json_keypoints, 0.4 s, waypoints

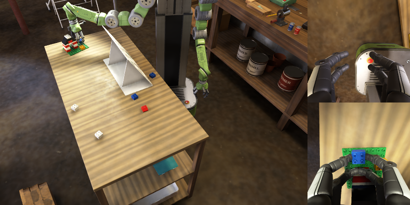R -17 -741 840, 0 1 -100, 78 63 1, 25, tips 19 -20 146, 18 20 146, -18 4 140, -18 -6 141. L 248 205 443, 0 0 -100, 0 -100 0, 49, tips 18 33 146, 18 -33 146, -18 -33 146, -18 33 146. Base. Camera 1634 -222 1865, -68 2 -73, 5 100 -2
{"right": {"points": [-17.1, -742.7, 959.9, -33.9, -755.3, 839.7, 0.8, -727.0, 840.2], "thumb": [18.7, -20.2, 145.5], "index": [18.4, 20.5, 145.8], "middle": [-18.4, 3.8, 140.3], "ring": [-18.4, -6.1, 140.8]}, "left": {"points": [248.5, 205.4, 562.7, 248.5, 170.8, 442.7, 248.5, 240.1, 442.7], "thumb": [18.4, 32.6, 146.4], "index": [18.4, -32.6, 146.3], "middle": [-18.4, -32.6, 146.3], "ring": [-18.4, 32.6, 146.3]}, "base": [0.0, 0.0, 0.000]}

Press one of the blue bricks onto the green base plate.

{"right": {"points": [-16.3, -741.3, 955.1, -28.1, -750.7, 835.1, -4.6, -731.7, 835.2], "thumb": [18.6, 8.8, 131.8], "index": [18.4, -20.0, 123.7], "middle": [-18.4, -17.3, 127.6], "ring": [-18.4, 16.3, 127.3]}, "left": {"points": [248.9, 205.4, 562.6, 248.8, 170.6, 442.6, 248.8, 240.4, 442.6], "thumb": [18.4, 32.9, 146.5], "index": [18.4, -33.3, 146.1], "middle": [-18.4, -33.3, 146.1], "ring": [-18.4, 33.3, 146.1]}}
